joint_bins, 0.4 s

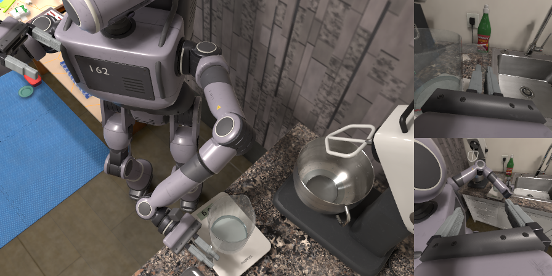R joints 80 40 -14 128 -64 80 12, 265 -99 395, 12 92 -37, 99 -10 6, 94. L joints 103 29 -130 89 -144 106 122, 571 389 113, 43 89 -16, 89 -45 -10, 12. Torso joints 380. Camera 803 432 1061, -52 -12 -85, -23 97 0

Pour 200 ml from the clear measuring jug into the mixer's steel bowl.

128 128 128 128 128 128 128 255 120 125 127 123 126 127 133 0 128
